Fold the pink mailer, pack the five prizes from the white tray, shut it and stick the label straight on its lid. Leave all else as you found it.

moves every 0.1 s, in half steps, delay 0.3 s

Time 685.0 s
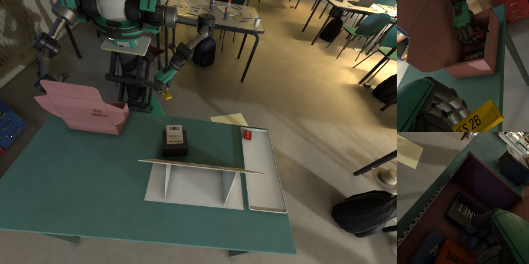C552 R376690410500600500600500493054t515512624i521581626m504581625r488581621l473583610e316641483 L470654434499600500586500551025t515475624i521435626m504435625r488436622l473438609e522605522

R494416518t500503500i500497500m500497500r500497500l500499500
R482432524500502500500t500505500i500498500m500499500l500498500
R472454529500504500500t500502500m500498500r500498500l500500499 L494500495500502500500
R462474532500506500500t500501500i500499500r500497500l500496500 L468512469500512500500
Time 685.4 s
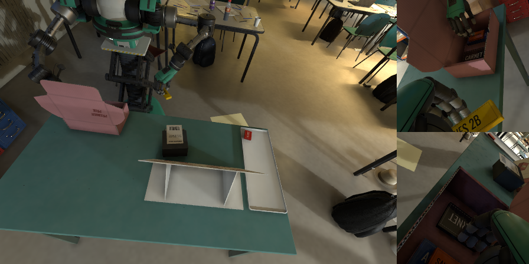C552 R376677411500600500600500493053t515513624i521581626m504581625r488581621l473583610e313638482 L470654434499600500586500551025t515475625i521435626m504435625r488436622l473438609e522605522

R461482533501506498500t500506499i500495499m500497499r500495500l500494500 L439524441500522500500
R459486532503506500500t500501500i500497500m500498500r500498500l500498500 L424530425500528500500
R459486532502506501500t500504500i500495500m500495500r500495500l500496500 L421530425498528499500
R459484532500506500500t500503500i500495500r500495500l500496500 L417526434498528499500t501481495
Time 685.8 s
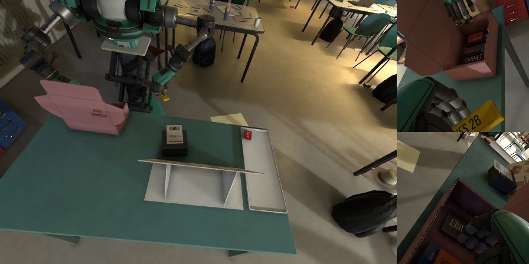C552 R370668417500600499599500489047t515516624i521578626m504579625r488578621l473580609e304636485 L466655430499600500589501546025t515475625i521435626m504435625r488436622l473438609e521606518

R460484535500506500500i500494500m500495500 L410520450498526499500
R459484537500506500500t500504500i500495500m500496500r500496500l500496500 L401512470498526499500e445506426
R458484534502506501500i500495500m500496500r500495500l499496500 L393508484497526500500e447502437
R458484534503506500500t500503500i500496500m500496500l499496500 L390504492497524500500e443502439
